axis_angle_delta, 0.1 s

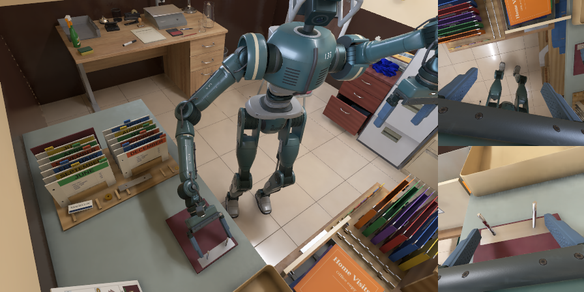R 589 -406 44, 77 38 -51, 44 -90 1, 110. L 492 86 489, 0 0 -100, 0 -100 0, 110. Base. Camera 908 -513 889, -67 17 -73, 16 98 8

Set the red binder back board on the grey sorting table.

right position: 1.4 0.8 -1.3; rotation: -0.60 -0.20 -0.77 0.2
left position: 0.0 0.0 0.0
base: 0.0 0.0 0.0
